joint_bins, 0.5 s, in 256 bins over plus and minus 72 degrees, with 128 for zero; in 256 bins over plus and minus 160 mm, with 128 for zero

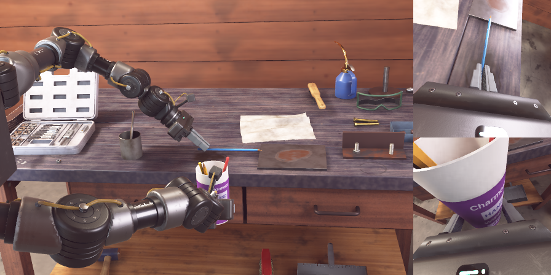R joints 70 -11 -84 43 -37 20 -130, 587 250 865, -2 86 -50, 100 2 0, 76. L joints 87 91 -115 98 -16 -7 -86, 502 631 852, 71 0 -70, 2 -100 2, 6. Torso joints 695. Camera 796 -956 1609, -16 90 -41, 99 15 -6

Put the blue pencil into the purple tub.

128 128 128 127 128 128 128 162 146 127 156 134 68 130 182 0 128
